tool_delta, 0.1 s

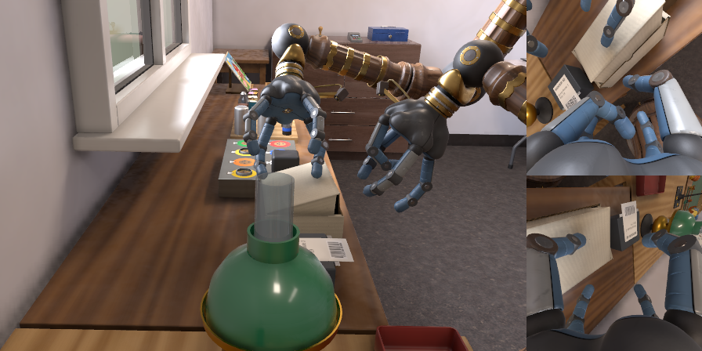R 53 325 917, -3 70 -71, -81 -44 -40, 134, tips 0 -77 179, 77 0 179, 0 76 179, -77 0 179. L 211 357 892, -59 81 6, 2 -6 100, 51, tips 0 35 178, -26 0 113, 0 -35 179, -87 0 179. Base. Camera 494, 1 37 93, 100 -2 0

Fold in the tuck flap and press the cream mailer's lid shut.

R502488502498498492501t500500500i500500500m500500500r500500500 L517466481505508499499t500500500i501500501m500500500r500500500 B500500500
